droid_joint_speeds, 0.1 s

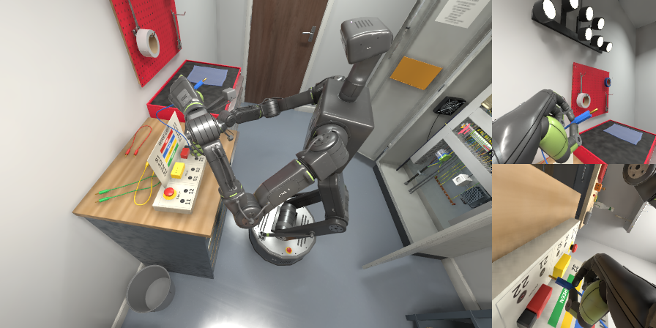R joints 56 -1 -63 73 57 -32 -85, 570 222 1004, 82 40 -40, -45 89 -3, 0, tips 18 36 106, 19 54 108, 6 44 68, -9 41 60, -21 41 55. L joints 46 42 5 109 86 -65 26, 504 226 1310, 31 -83 -47, -78 6 -62, 0, tips 17 -38 105, 19 -56 107, 6 -45 63, -10 -43 56, -22 -42 51. Torso joints 468. Base. Camera 172 718 1630, 17 -63 -76, -93 -35 8

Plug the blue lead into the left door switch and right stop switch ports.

[0.01, 0.01, -0.02, 0.00, 0.00, 0.01, 0.02, 1.00, 0.000, 0.000, 0.000, 0.000, 0.000, 0.000, 0.000, 0.000, 0.000, 0.000, 0.000, 0.000, 0.000, 0.000, 0.000, -0.32, 0.06, 0.25, -0.06, 0.58, -0.37, -1.55, 1.00, 0.000, 0.000, 0.000, 0.000, 0.000, 0.000, 0.000, 0.000, 0.000, 0.000, 0.000, 0.000, 0.000, 0.000, 0.000, 0.000, 0.000, 0.000, 0.00]
